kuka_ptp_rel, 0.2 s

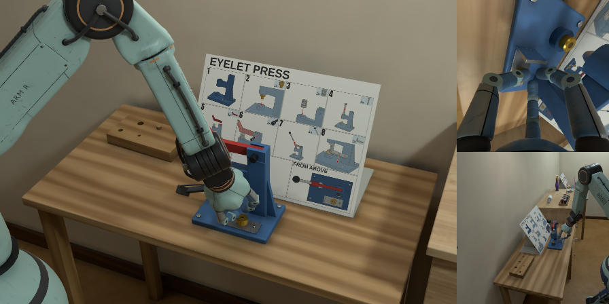R joints 56 39 118 96 26 -128, 328 -377 837, 47 -8 -88, 83 -29 47, 11, tips 0 -13 146, 12 7 147, -12 7 146. Torso joints 279. Base. Camera -668 -692 1748, 77 26 -59, 29 -96 -4

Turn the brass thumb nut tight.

PTP_REL {A1 -0.08, A2 0.70, A3 -2.02, A4 -2.63, A5 -0.13, A6 3.01}
GRIP(24.4)
